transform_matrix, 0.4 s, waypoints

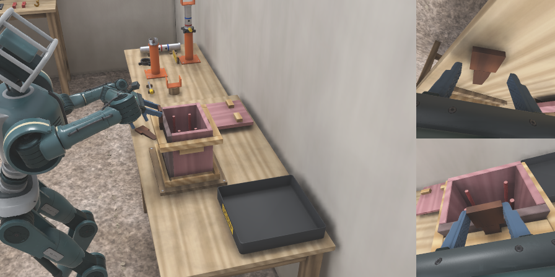R 521 65 312, 88 -10 -47, -11 -99 0, 53. L 510 429 44, 29 -46 -84, 91 41 9, 75. Base. Camera 149 -1497 1241, 29 78 -56, 93 -36 0
right matrix: 0.463 -0.114 0.879 0.521 -0.049 -0.993 -0.103 0.065 0.885 0.004 -0.465 0.312; gripper: 0.053
left matrix: -0.303 0.909 0.286 0.510 0.789 0.408 -0.460 0.429 -0.535 0.086 -0.840 0.044; gripper: 0.075
base: 0.000 0.000 0.000

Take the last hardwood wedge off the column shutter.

right matrix: 0.578 -0.155 0.801 0.512 -0.107 -0.988 -0.114 0.038 0.809 -0.020 -0.587 0.359; gripper: 0.043
left matrix: -0.277 0.850 0.447 0.499 0.880 0.412 -0.237 0.370 -0.386 0.328 -0.862 0.095
base: 0.000 -0.001 0.000
